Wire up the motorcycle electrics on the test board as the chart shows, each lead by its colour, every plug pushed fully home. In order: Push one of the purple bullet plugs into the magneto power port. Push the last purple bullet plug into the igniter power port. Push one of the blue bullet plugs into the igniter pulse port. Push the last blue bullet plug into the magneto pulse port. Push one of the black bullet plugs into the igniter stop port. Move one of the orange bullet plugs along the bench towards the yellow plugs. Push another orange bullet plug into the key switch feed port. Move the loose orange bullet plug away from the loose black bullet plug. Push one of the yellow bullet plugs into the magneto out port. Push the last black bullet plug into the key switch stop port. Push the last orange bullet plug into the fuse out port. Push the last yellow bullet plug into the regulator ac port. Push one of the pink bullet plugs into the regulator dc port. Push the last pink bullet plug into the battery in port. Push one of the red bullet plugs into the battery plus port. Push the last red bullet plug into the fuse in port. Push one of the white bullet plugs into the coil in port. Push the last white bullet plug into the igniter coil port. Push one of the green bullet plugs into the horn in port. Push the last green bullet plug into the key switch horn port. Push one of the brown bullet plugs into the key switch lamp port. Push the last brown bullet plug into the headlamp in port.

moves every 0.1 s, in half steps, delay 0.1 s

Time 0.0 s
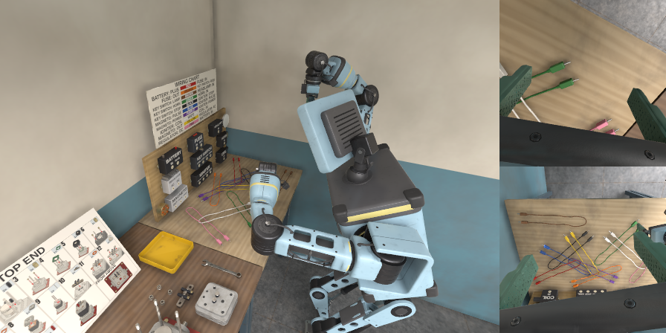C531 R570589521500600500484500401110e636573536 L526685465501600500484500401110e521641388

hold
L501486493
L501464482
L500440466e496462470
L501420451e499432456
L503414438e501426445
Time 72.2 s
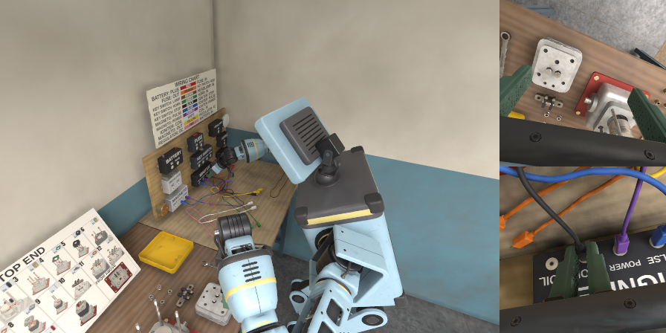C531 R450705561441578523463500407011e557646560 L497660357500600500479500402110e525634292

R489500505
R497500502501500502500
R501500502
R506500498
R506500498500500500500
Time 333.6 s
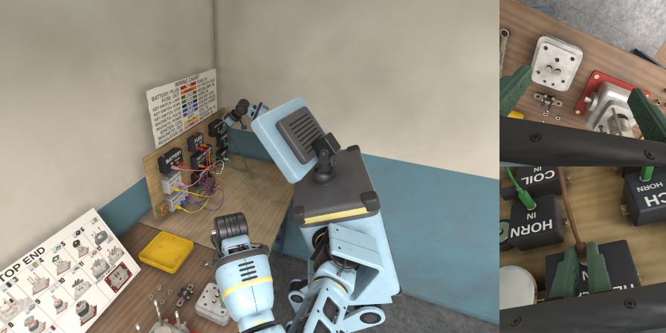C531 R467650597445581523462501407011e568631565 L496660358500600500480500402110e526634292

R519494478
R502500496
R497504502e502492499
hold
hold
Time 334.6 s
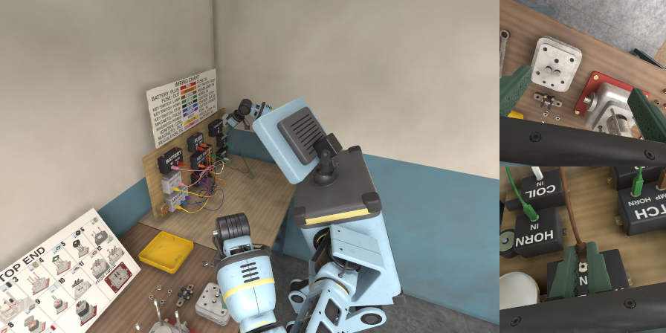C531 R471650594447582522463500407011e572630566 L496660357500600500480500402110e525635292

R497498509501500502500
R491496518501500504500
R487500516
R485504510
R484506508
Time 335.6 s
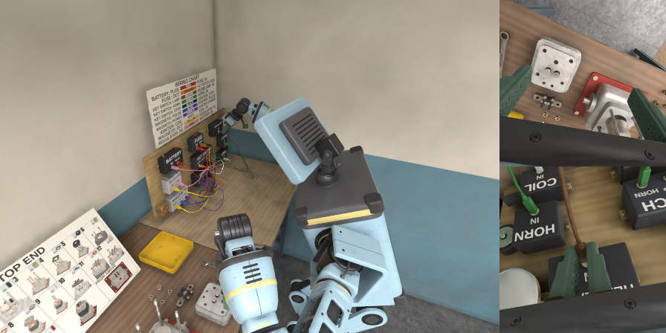C531 R468650597447582520463499407011e567629564 L497660357500600500480500402110e525635292

hold
R487504506
R500502500503500505500
R510500493
R522498485500500500500
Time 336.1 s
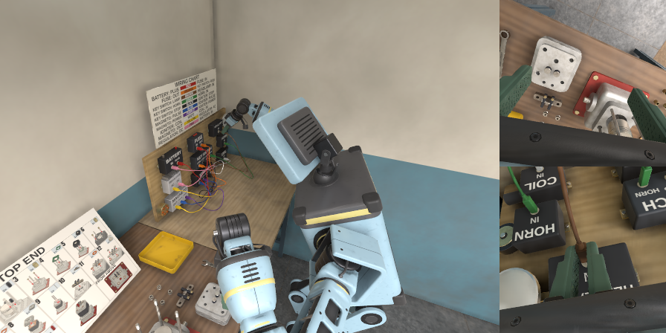C531 R468650597446581522463500407011e568630565 L496660357500600500480500402110e526635292

R525496480
R518494480
R508498487
hold
hold
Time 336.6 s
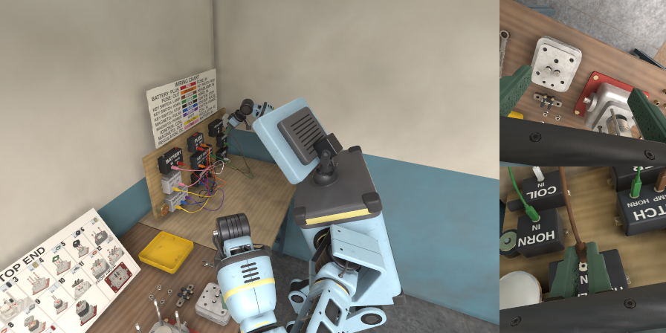C531 R473649593446581522463500407011e574631567 L497660357500600500480500402110e525635292

hold
hold
hold
hold
R495496511498500494500
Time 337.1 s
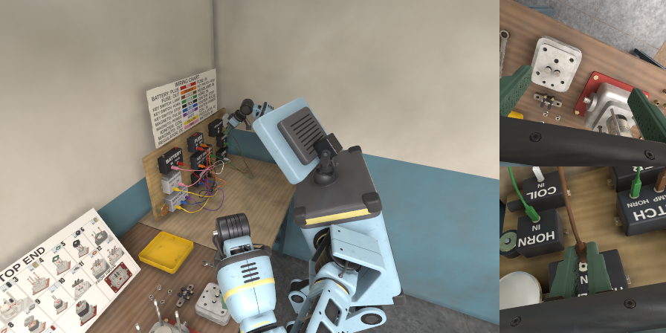C531 R473649593446581522463500407011e574631567 L497660357500600500480500402110e525635292

R491494518496500491500
R487498516
R485504510
R484508508
R484508508
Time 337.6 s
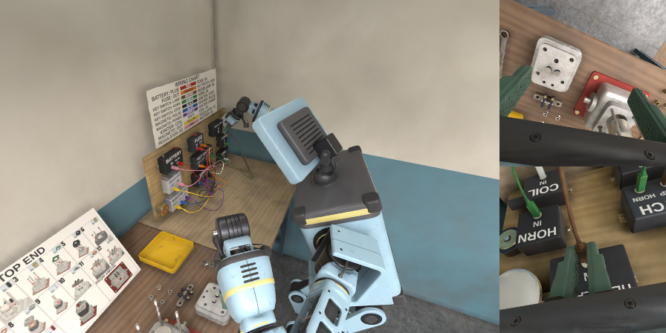C531 R470649596449584520463500407011e568629565 L496660357500600500480500402110e525635292

R484504508
R486498505
R492496503
R495496503
hold
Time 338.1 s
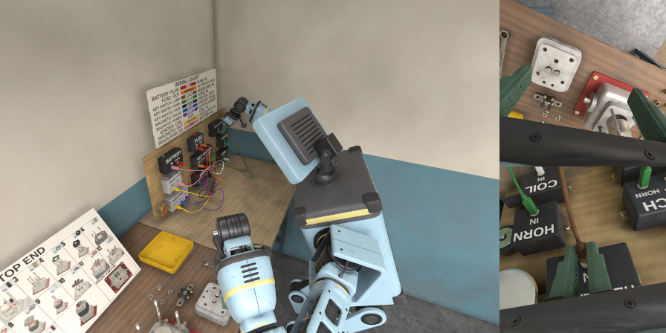C531 R467650598450585520463500407011e564629563 L497660357500600500480500402110e525635292

hold
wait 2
R492496503
R487496506502500503500
R483496507
R480496509503502505500
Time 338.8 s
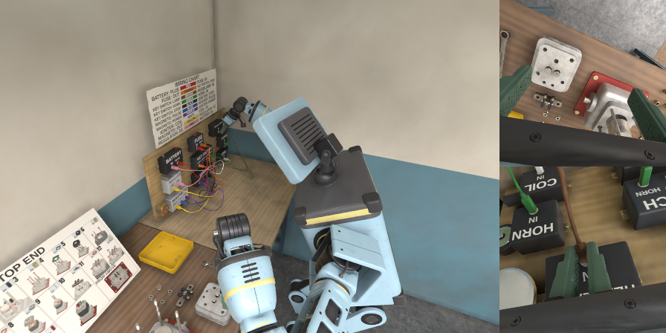C531 R466650598450585519463500407011e562629562 L497660357500600500480500402110e525635292

R480496509
hold
R487496506503500508500
hold
hold
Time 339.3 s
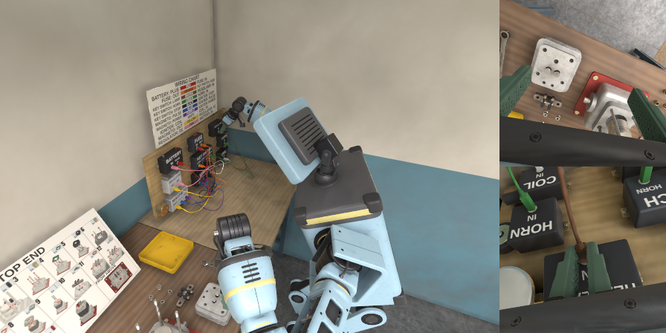C531 R465650598451585520463500407011e560628562 L497660357500600500480500402110e525635292

R489498505505500511500e517498508
R489500505505500514500
R487496506501500502500
R486494507496500491500
R483496507500500500500
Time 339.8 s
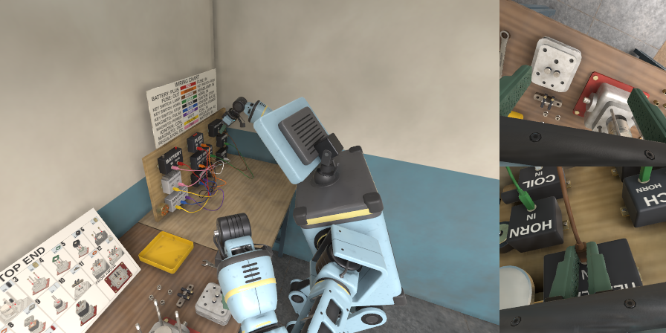C531 R465650598451585519463500407011e561628562 L497660357500600500480500402110e525634292

R481500508507500514500
R480500509
R480498509502500506500
hold
hold
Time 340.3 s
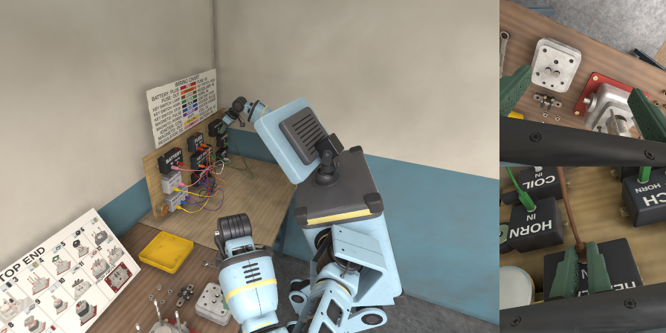C531 R465650598451585519463499407011e560627561 L497660357500600500480500402110e525634292

R480500509504500507500
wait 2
R487498506503500505500
R495498503
R503498501502500503500
R506498498501502502500
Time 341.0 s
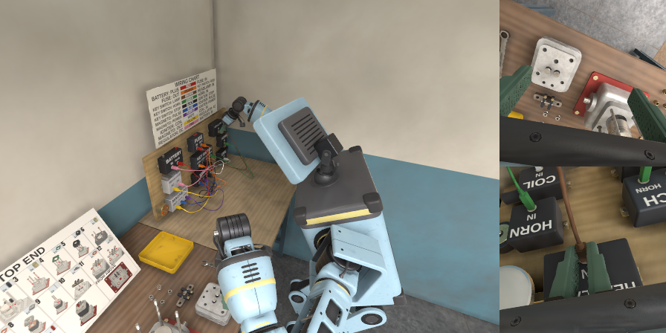C531 R465650598450584520463500407011e561628562 L497660357500600500480500402110e526634292

hold
R505498497499500498515
hold
hold
hold
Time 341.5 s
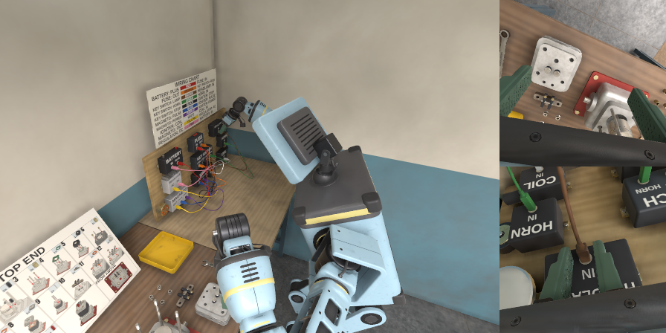C531 R466649598450584520463500407026e562628562 L497660357500600500480500402110e525634292

R501498502
R511480498498500494500
R519460492495500489500
R518462490495500486503
R515476494495500486500
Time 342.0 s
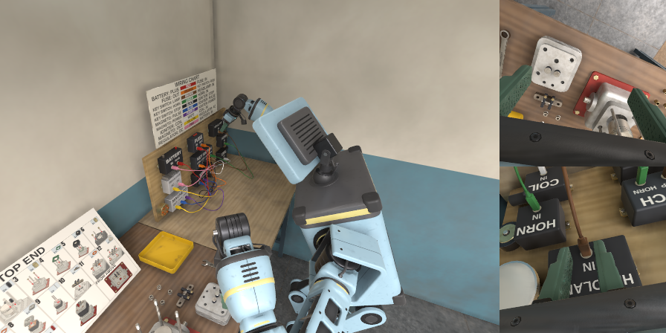C531 R468645597454587518463500407026e561625561 L497660357500600500480500402110e525634292

R508490497496500491500
R503496501
hold
hold
hold
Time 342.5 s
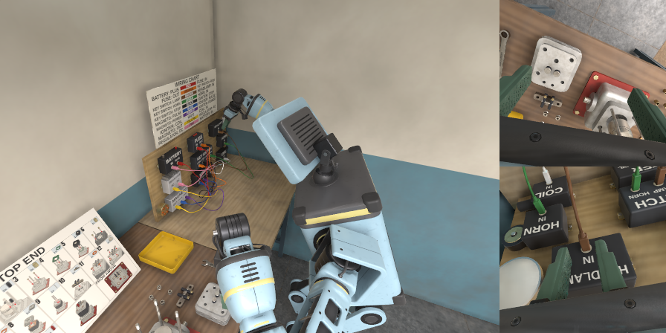C531 R470642596460590516463500407029e558622559 L497660357500600500480500402110e525634292

hold
R493500476
R485500450501500497500
R476498425499500496500
R469496408498500497500e481486489
R467496397498500497500
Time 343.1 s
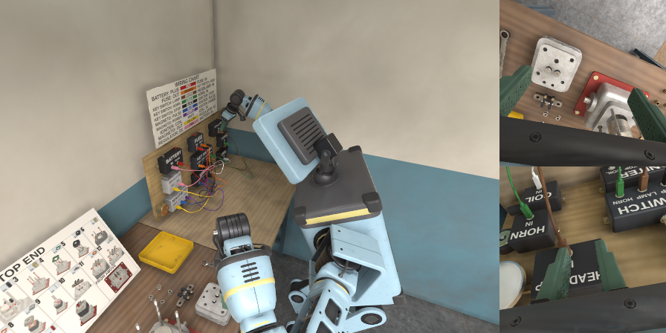C531 R467641587461591516463500407029e557622558 L497660357500600500480500402110e525634292

R465496395499500496500
R467498397498500494500
R467496397497500495500
R467496397497498495500e459482465
R467496397
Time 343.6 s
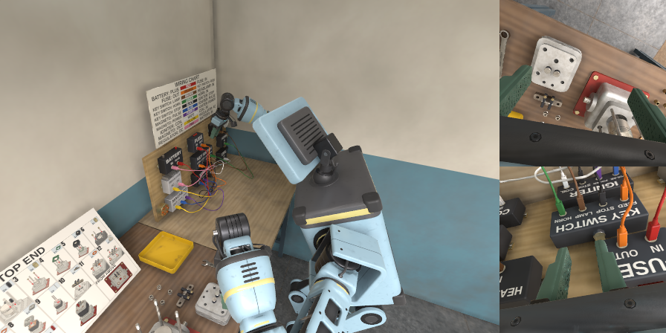C531 R457640559464592514462500407029e548619552 L496660357500600500480500402110e525634292

R465496395499500496500
R465498395498500494500
R465496395
R467496397498500497500e454482439
R467496397498500497500
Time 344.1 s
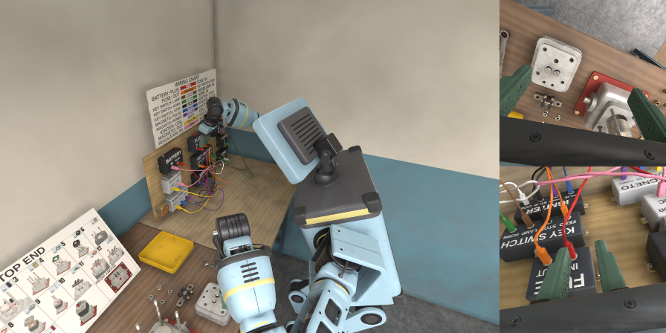C531 R448639530468594513463500407029e535616540 L496660357500600500480500402110e525634292

R465494398498500497500
R466496400498500497500
R469496408498500497500
R477498431
R486498454501500497500
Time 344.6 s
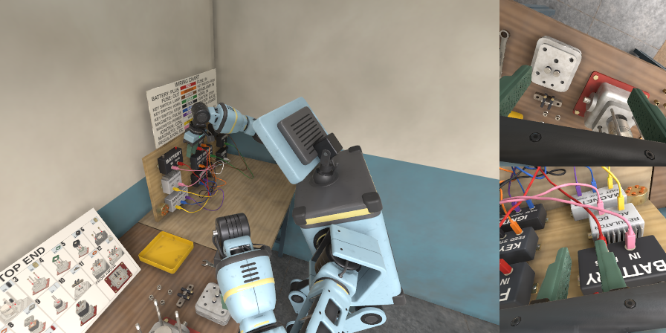C531 R438638503472595511463500407029e523613519 L496660357500600500480500402110e525634292

R493498478
hold
hold
hold
hold
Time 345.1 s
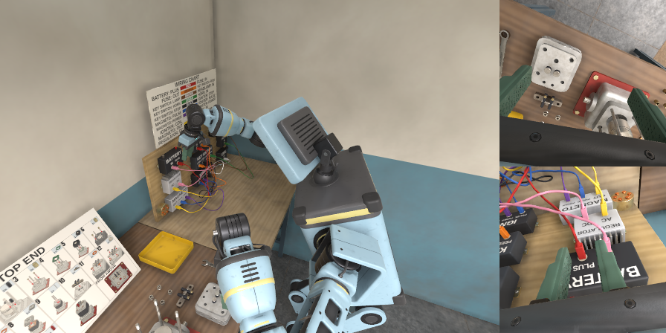C531 R436638496473596511463500407029e520612512 L497660357500600500480500402110e526634292

R520496501499500503500e516492535
R543490502502500506500
R566484511503500508500
R577484518503500508500
R584486528503500508500
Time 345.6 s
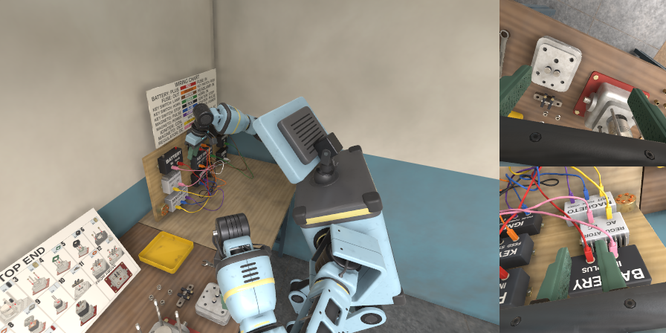C531 R444636497469594512463500407029e526611524 L496660357500600500480500402110e526634292

R586490538503500508500e563498583
R586492548502500506500e570498578
R585494554502500506500
R583496555503500505500
R583496555503500505500
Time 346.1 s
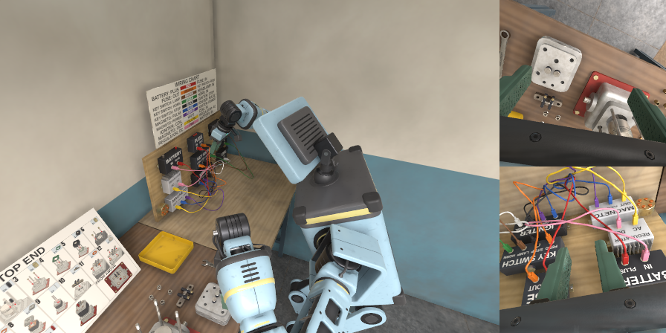C531 R467633508461591515463499407029e544611546 L497660357500600500480500402110e526634292

R579494553502500506500
R573494547502500506500
R556496537503500505500
R538498525
R518500512
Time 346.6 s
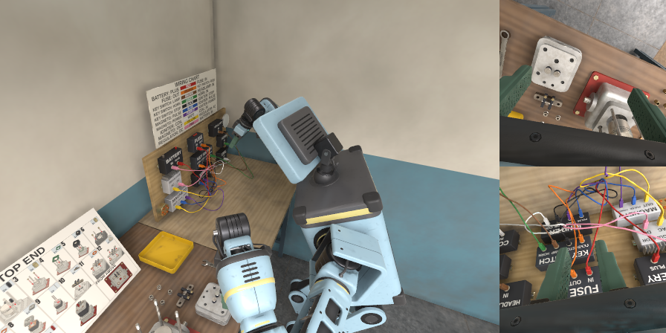C531 R487632521456588517463500407029e562616559 L497660357500600500480500402110e526634292

R505500504
hold
hold
hold
hold
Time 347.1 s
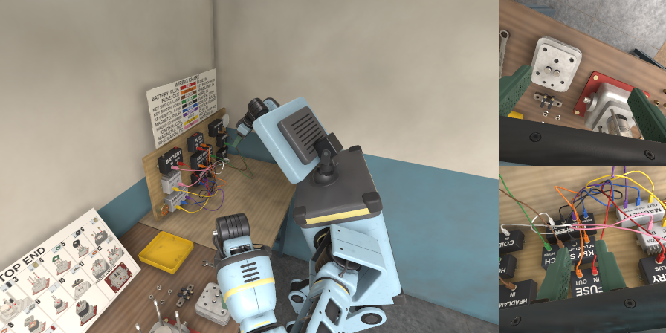C531 R490632522456588518463500407029e565617560 L497660357500600500480500402110e526634292

hold
hold
hold
hold
hold
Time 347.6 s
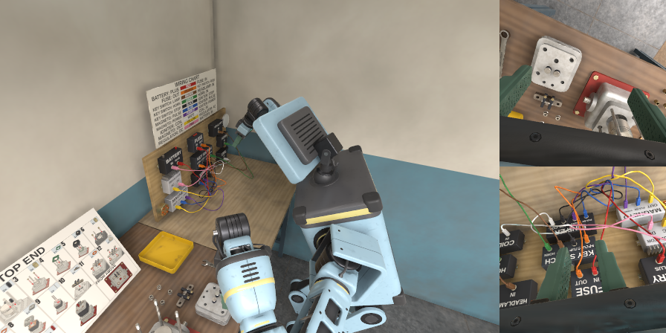C531 R490632522456588518463500407029e565617560 L497660357500600500480500402110e526634292

done
